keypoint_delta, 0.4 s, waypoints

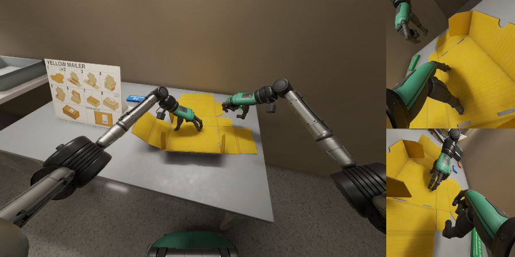R 182 402 466, -18 98 13, -89 -21 40, 26, tips 16 18 107, 16 76 108, 6 44 74, -10 41 66, -21 39 60. L -27 477 445, 3 100 1, -100 3 0, 96, tips 15 14 121, 24 -106 124, 6 -112 124, -10 -40 66, -21 -39 59. Base. Head 0 38. Camera 1270, 0 73 69, 100 0 0

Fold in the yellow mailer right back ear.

R510568541512498514520503512t501501500i500499500m500500499r500500500l500500500 L500511500493496498494503498t500501500i500500500m501510503r500501500l500500500 B500500500
